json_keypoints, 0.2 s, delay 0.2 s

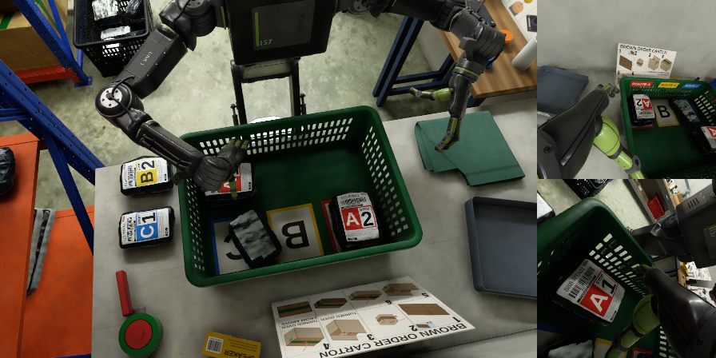R 396 -190 170, 10 26 -96, -99 14 -6, 96, tips 15 -34 109, 21 127 109, 4 127 111, -13 128 107, -30 123 86. L 413 299 326, -3 -72 -69, -98 -12 16, 96, tips 15 36 106, 22 -130 107, 4 -131 108, -12 -131 104, -31 -125 83. Base. Camera 835 -171 1087, -40 7 -91, 18 98 -1
{"right": {"points": [384.1, -220.7, 285.5, 453.2, -198.0, 173.8, 338.6, -181.3, 166.6], "thumb": [15.3, -33.7, 108.5], "index": [20.6, 126.8, 109.3], "middle": [4.0, 127.4, 111.1], "ring": [-12.5, 127.9, 107.1], "little": [-30.0, 123.0, 85.9]}, "left": {"points": [416.1, 385.9, 408.9, 356.1, 292.4, 335.3, 469.7, 306.5, 316.2], "thumb": [14.9, 36.0, 106.1], "index": [21.6, -130.1, 106.5], "middle": [3.6, -130.7, 108.1], "ring": [-12.1, -131.0, 103.9], "little": [-30.7, -125.2, 83.1]}, "base": [0.0, 0.0, 0.000]}

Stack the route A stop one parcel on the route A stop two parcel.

{"right": {"points": [383.2, -235.1, 280.3, 446.5, -209.3, 165.8, 331.0, -198.0, 163.4], "thumb": [14.4, -33.5, 108.5], "middle": [4.0, 127.7, 110.7], "ring": [-12.6, 127.4, 106.9], "little": [-29.8, 123.4, 86.0]}, "left": {"points": [416.0, 386.0, 409.2, 356.0, 292.4, 335.6, 469.6, 306.6, 316.5], "thumb": [15.3, 35.3, 106.7], "index": [21.5, -129.6, 107.0], "ring": [-12.0, -131.0, 103.9], "little": [-31.1, -125.7, 82.8]}, "base": [0.1, 0.0, 0.000]}
